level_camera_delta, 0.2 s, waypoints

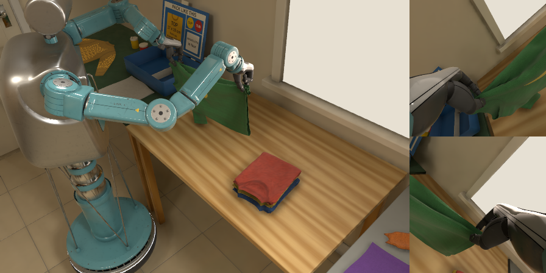R 100 678 1085, 5 100 4, 70 -6 71, 0, tips 16 39 123, 16 57 124, 6 45 63. L -170 687 1336, 4 100 4, -71 6 -70, 0, tips 15 -38 122, 16 -58 124, 6 -45 63. Base. Camera 989, -4 64 77, 100 7 0

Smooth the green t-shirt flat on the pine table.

R478530477502504498501t500505498i501494498m500500500 L480527479502506498500t500497499i500503499m500501501
